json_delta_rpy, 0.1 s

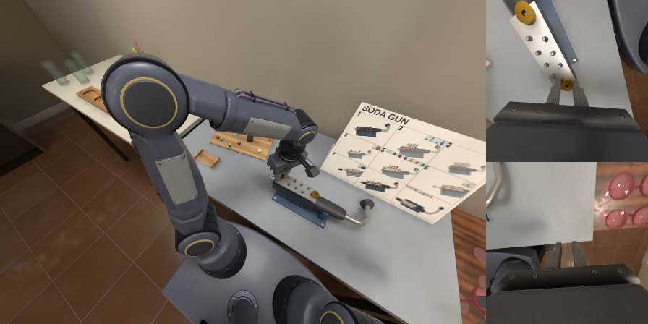R 267 -421 182, 0 0 -100, -1 -100 0, 20. L 353 83 126, 0 0 -100, -84 54 0, 22. Base. Head 33 54. Camera 33 38 620, 49 31 -81, 54 -84 0

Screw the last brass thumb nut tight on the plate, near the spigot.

{"left": {"rotation": {"roll": 0.0, "pitch": 0.0, "yaw": -12.0}, "grip": 0.00}}
